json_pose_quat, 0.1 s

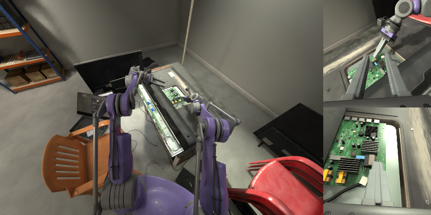R 767 74 60, 54 54 -64, 71 -71 0, 0. L 682 226 243, 30 -84 -45, -95 -26 -14, 32. Camera 26 23 846, 57 19 -80, 32 -95 0
{"right": {"position": [0.767, 0.074, 0.060], "rotation": [0.161, -0.836, -0.348, -0.393], "gripper": 0.000}, "left": {"position": [0.682, 0.226, 0.243], "rotation": [0.269, 0.653, -0.545, 0.452], "gripper": 0.032}}

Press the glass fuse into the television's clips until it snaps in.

{"right": {"position": [0.767, 0.074, 0.053], "rotation": [0.161, -0.836, -0.348, -0.392]}}
